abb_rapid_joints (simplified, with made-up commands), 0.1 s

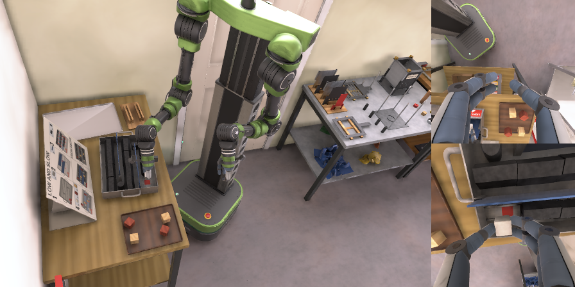R joints -11 1 101 25 -70 141, 505 -91 93, 0 0 -100, -66 -75 0, 23, tips 0 -20 145, 12 20 147, -12 20 146. L joints -14 -21 140 -36 -97 -128, 340 222 201, 0 0 -100, 64 77 0, 21, tips 0 20 146, 12 -18 146, -12 -19 147. Torso joints 753. Base. Camera 1219 543 1484, -60 -27 -76, -56 81 16
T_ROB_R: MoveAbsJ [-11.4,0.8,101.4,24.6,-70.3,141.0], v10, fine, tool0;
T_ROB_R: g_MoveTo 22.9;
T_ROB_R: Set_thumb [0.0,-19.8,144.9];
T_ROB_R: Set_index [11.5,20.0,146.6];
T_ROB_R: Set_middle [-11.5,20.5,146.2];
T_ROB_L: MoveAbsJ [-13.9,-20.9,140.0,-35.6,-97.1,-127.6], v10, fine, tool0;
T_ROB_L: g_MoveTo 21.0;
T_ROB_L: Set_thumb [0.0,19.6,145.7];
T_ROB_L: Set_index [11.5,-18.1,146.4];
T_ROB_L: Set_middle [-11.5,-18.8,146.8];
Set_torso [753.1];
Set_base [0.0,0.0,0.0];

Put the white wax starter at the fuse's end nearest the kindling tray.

T_ROB_R: MoveAbsJ [-11.4,0.5,100.4,24.8,-69.1,140.4], v80, fine, tool0;
T_ROB_R: g_MoveTo 8.1;
T_ROB_R: Set_thumb [0.0,-10.6,142.0];
T_ROB_R: Set_index [11.5,12.0,144.0];
T_ROB_R: Set_middle [-11.5,12.8,143.6];
T_ROB_L: MoveAbsJ [-13.9,-21.0,140.0,-35.6,-97.1,-127.6], v10, fine, tool0;
T_ROB_L: g_MoveTo 20.5;
T_ROB_L: Set_index [11.5,-18.6,146.4];
T_ROB_L: Set_middle [-11.5,-18.9,146.8];
Set_base [0.0,0.1,0.0];
